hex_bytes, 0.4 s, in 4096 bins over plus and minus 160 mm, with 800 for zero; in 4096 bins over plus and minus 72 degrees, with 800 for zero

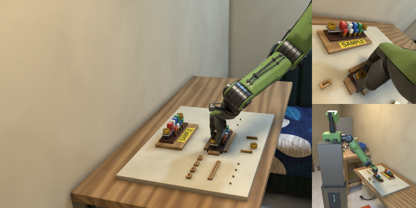R 178 602 1281, -11 99 2, -20 -4 98, 10, tips 14 29 124, 16 63 125, 7 45 62, -10 43 56. Base. Camera 1491, -2 34 94, 100 5 0

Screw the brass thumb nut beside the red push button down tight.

7F87F27F8800800800FFF7F67D68167F983381380080081A8007F3814800800800
